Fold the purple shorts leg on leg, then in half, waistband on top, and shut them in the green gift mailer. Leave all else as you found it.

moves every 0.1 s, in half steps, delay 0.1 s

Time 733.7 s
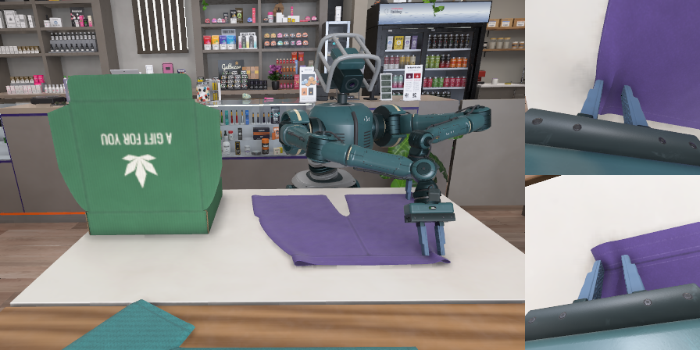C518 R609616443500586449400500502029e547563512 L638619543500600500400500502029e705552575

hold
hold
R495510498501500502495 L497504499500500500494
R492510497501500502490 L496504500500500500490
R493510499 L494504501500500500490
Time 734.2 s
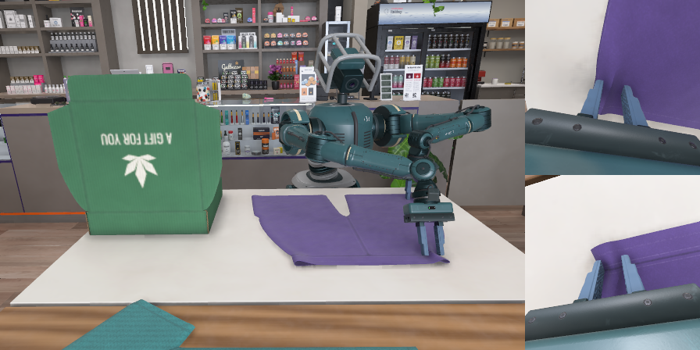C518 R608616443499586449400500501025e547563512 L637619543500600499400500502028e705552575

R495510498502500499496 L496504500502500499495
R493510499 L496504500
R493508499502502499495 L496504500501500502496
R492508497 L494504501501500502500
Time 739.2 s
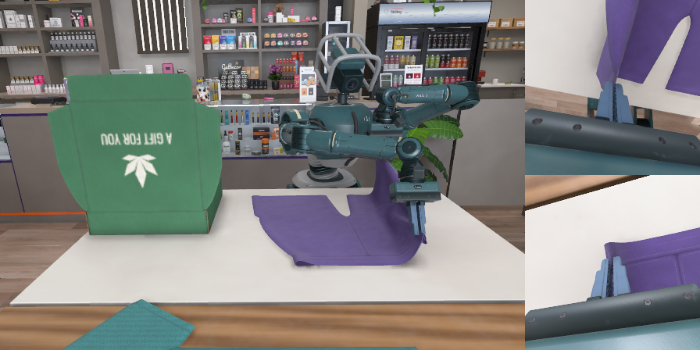C518 R598602444499586450400500502005e535555511 L606581543500600501400500502003e679529559

B498494500
B497489500
B496485500
B494480500
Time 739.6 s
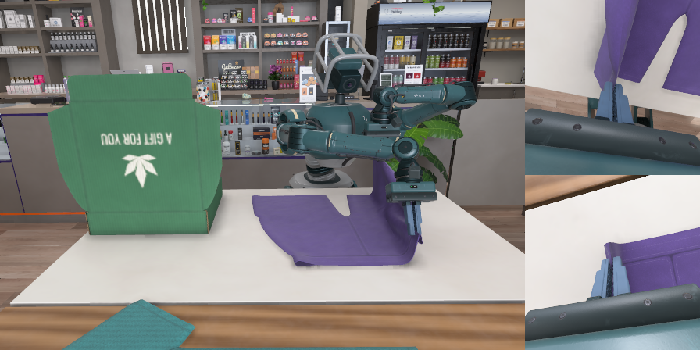C518 R594602444499586450400500502005e532555511 L603581543500600501400500502003e677529559

B493476500
B493473500
B492470500
B491467500
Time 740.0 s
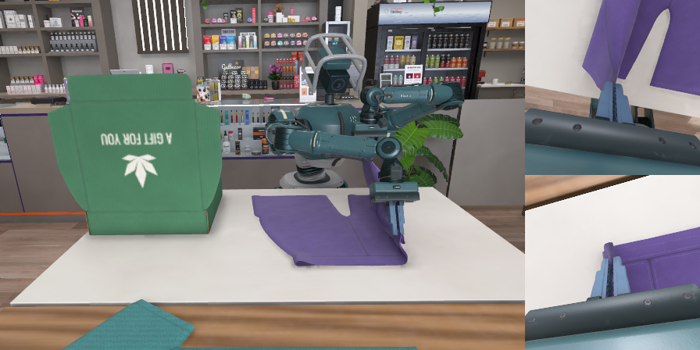C518 R583602444499586450400500502005e522554512 L591581543500600501400500502003e666529560

B491465500
B491464500
B491464500
B490463501
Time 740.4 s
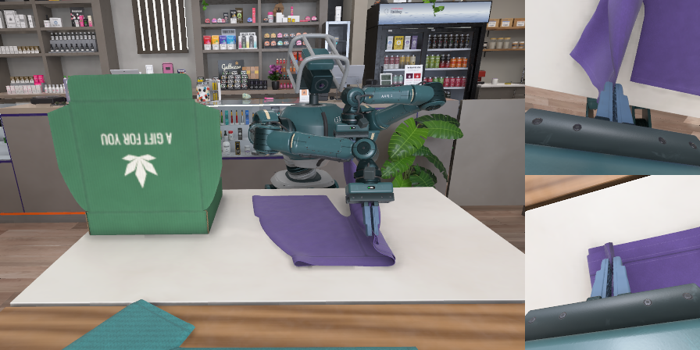C518 R567602444499586450400500502005e506555512 L575581543500600501400500502003e651529560

B490464501
B491466500
B492469500
B492471500
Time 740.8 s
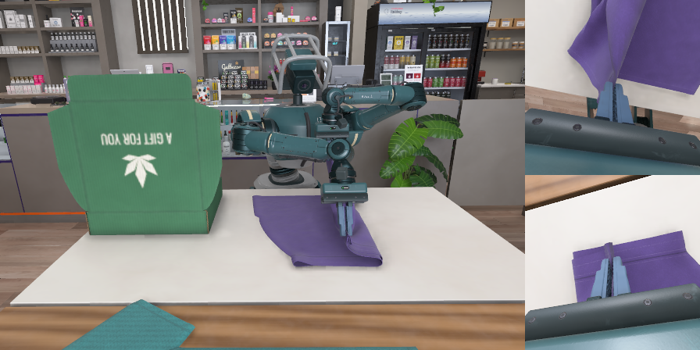C518 R551602444499586450400500501005e490555512 L559581544500600501400500502003e634529560

B493474500
B494477500
B495481500
B496486500
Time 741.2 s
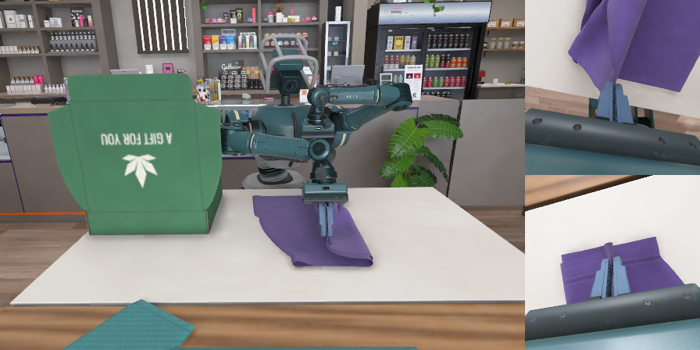C518 R539602444499586450400500501005e477555512 L547581544500600501400500502003e622529560

B497491500
B499495500
hold
hold
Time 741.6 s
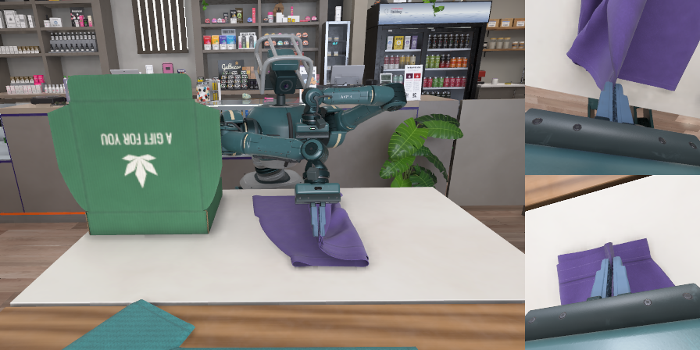C518 R535602444499586450400500501005e473555512 L543581544500600501400500502003e617529560

hold
hold
hold
hold
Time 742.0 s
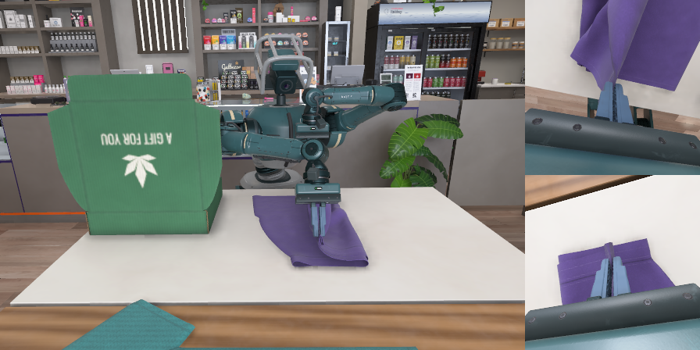C518 R536602444499586450400500501005e473555512 L544581544500600501400500502003e617529560

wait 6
R498504501501500497500 L469514501499500498500
R496508500500500496500 L437530501500500496500
R493510499499500494500 L428536501501500493500
R496510500499500494500 L436534502499500494500
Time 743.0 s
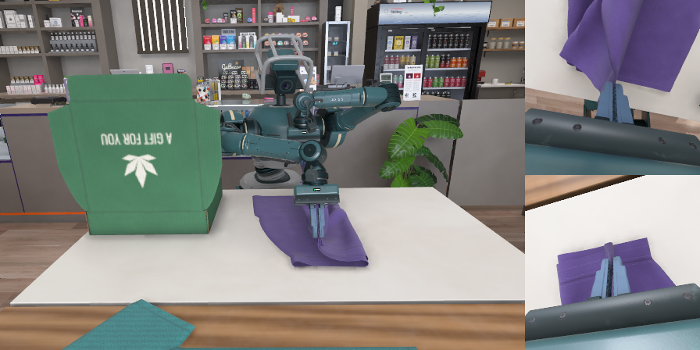C518 R535603444501586450400502501005e471555512 L535585544502600501400502502003e610529556

R497510499502500495500 L440534502498500496500
R497510499502500495500 L445534502500500496500
R497510499499500494500 L451534501499500494500
R496510500499500494500 L455532501499500494500e442502488
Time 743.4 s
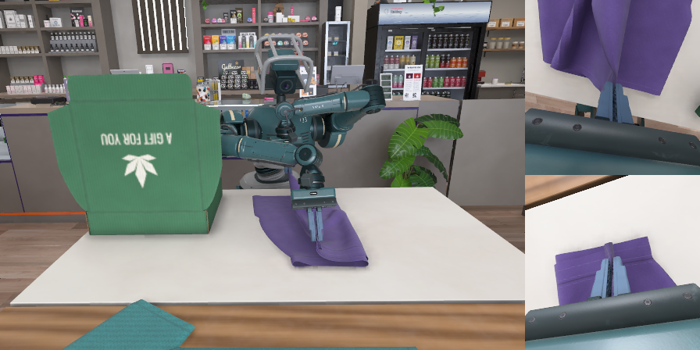C518 R534606444505586450400507501005e469557511 L522593544507600501400507502003e595530550

R496510500500500496500 L462532502500500496500
R497510499500500496500 L467532502500500496500
R497510499499500494500 L469534501
R497510499499500494500 L470534500498500496500
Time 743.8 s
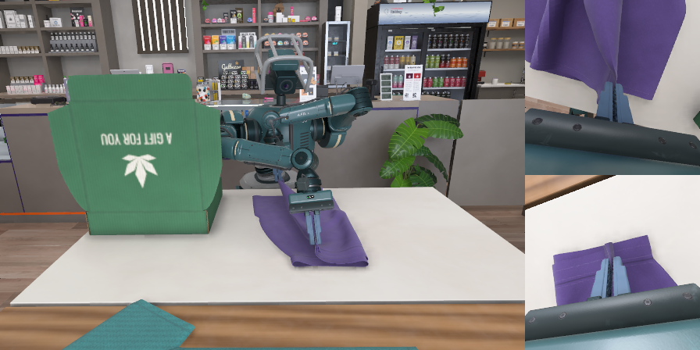C518 R534608444508586450401510501005e466558511 L514600545511599500401511502003e583531547

R497512499500500496500 L473532501500500496500
R497512499500500496500 L475530500500500496500
R497512499500500496500 L478532500500500496500
R497512499500500496500 L482532500500500496500
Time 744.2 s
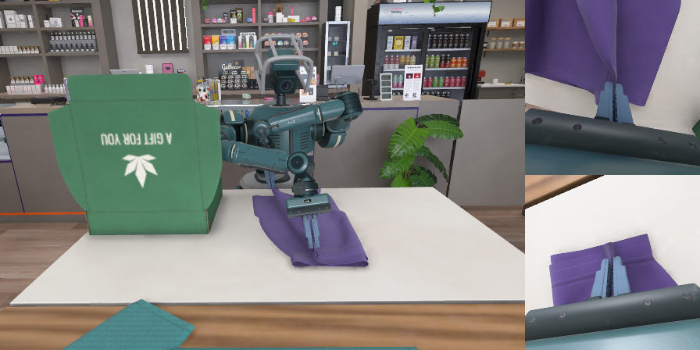C518 R533611444511586450401514501005e463560511 L508607545514599500401514502003e574535545

R497512499502500495500 L488532499
R497512499500500496500 L491530500499500498500
L496518500
R500502500499502498500 L498506501499500498500
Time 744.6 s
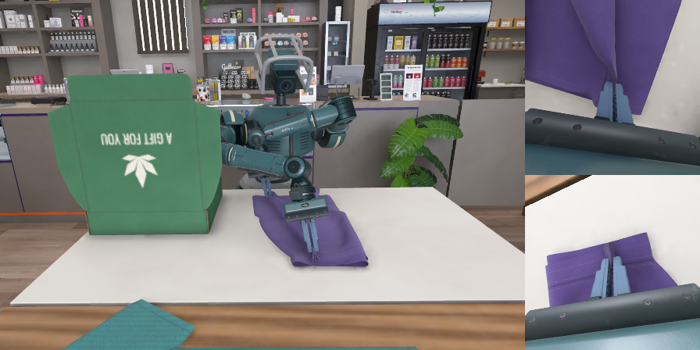C518 R532613444514585450401517501005e461561511 L505614545517599500401517501003e569539545

R500500500
hold
R499500498500498500512 L500500500500500500514
hold
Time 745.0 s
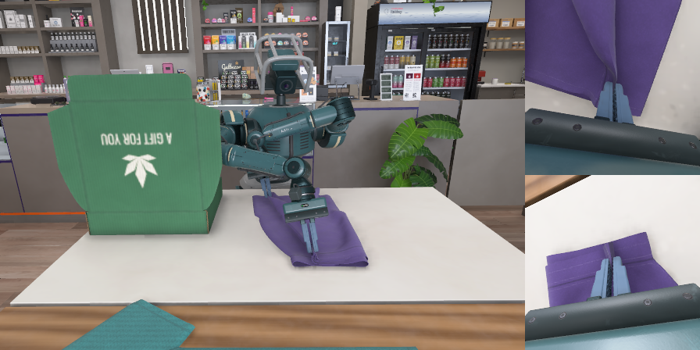C518 R532613444514585449402517502008e461562511 L505614545517598499402517501003e568539545

R500500500 L500498500
hold
hold
L500500500
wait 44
R500500500500500500516 L500500500500500500517
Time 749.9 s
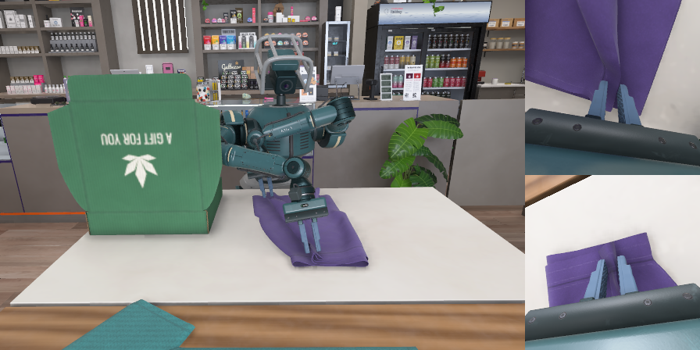C518 R532613444515585450402517501017e461562511 L505614545517598499402517501017e568539545

hold
hold
hold
R500498500500500500517 L500498500500500500516
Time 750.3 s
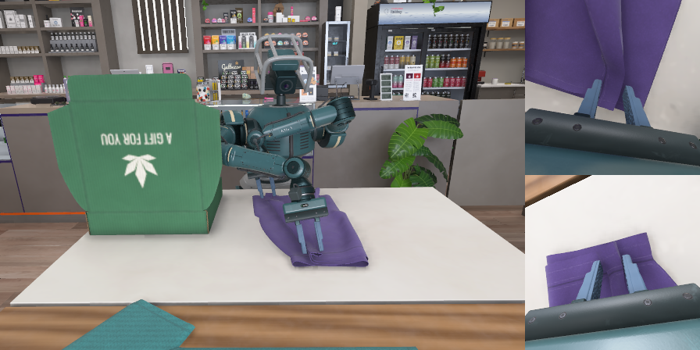C518 R532613444515585450402517501033e461562511 L505614545517598499402517501034e568539545

hold
R500498500 L500498500501500502500
R500496500500500504500 L498496501501500506500
R498492501500500509500 L498492501500500509500
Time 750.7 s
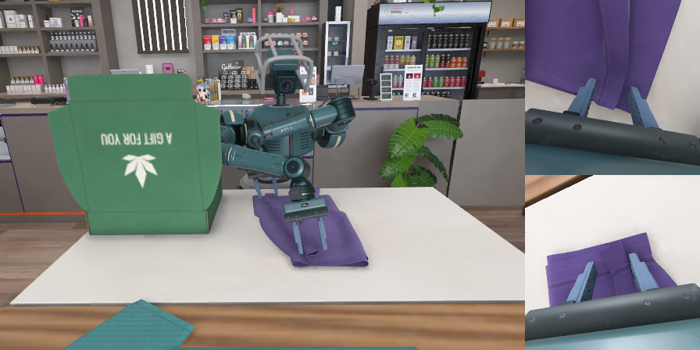C518 R532613444515585450402517501050e461562511 L505614545517599500401517501050e569539545

R498488501501500511500 L499488498501500511500e519490501
R498486501499502512500 L497486499501500511500e522490502
R501482502499500512500 L498484501499500512500
R501480502502500512500 L498480501499500512500
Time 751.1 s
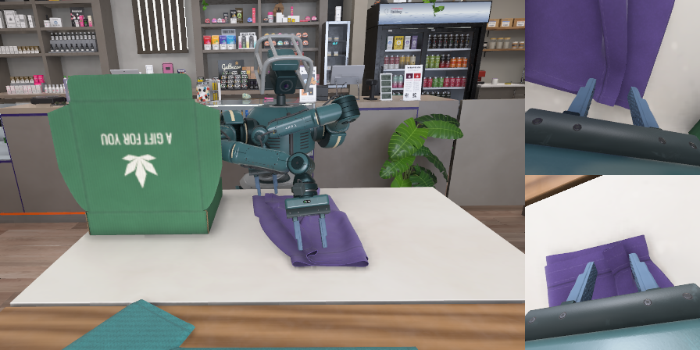C518 R532610444508586450401510502050e464559511 L505611545509600500400509501050e573537545

R498476501501500511500 L500476500501500511500
R498476501499500512500 L500478500501500511500
R500486500 L500486500
hold
